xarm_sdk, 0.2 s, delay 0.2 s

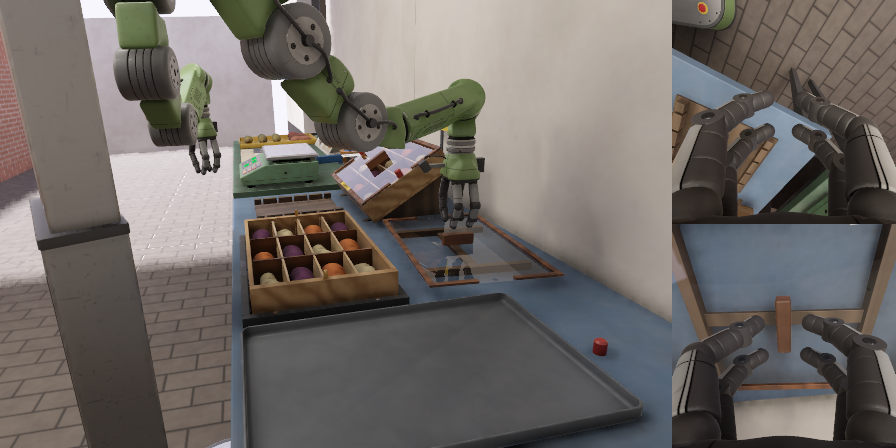R 606 -148 79, 0 0 -100, 46 89 0, 34, tips 18 -25 147, 18 25 146, -18 24 146, -18 -24 146. L 276 540 142, 0 0 -100, -12 99 0, 19, tips 19 17 146, 18 -17 146, -18 -17 146, -18 16 147. Base. Camera -164 -830 398, 52 80 -31, 83 -56 -4
right.set_servo_cartesian([606.5, -148.0, 79.4, 179.9, -0.3, 152.5])
right.set_gripper_position(230)
right.move_thumb(18.3, -25.3, 146.9)
right.move_index(18.4, 24.8, 146.3)
right.move_middle(-18.4, 24.3, 146.5)
right.move_ring(-18.4, -24.3, 146.4)
left.set_servo_cartesian([276.3, 539.6, 142.1, -179.8, 0.1, -173.3])
left.set_gripper_position(125)
left.move_thumb(18.6, 17.3, 146.5)
left.move_index(18.4, -17.2, 146.4)
left.move_middle(-18.4, -16.8, 146.3)
left.move_ring(-18.4, 16.4, 146.6)
base.move(0.0, 0.0, 0.0)

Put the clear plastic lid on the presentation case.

right.set_servo_cartesian([606.5, -147.9, 72.9, 179.9, 0.1, 152.5])
right.set_gripper_position(232)
right.move_index(18.4, 25.3, 146.4)
right.move_middle(-18.4, 24.8, 146.6)
right.move_ring(-18.4, -24.7, 146.5)
left.set_servo_cartesian([276.1, 539.8, 142.0, -179.8, 0.1, -173.3])
left.move_thumb(18.6, 17.4, 146.5)
left.move_index(18.4, -17.3, 146.4)
left.move_middle(-18.4, -16.8, 146.4)
left.move_ring(-18.4, 16.7, 146.7)
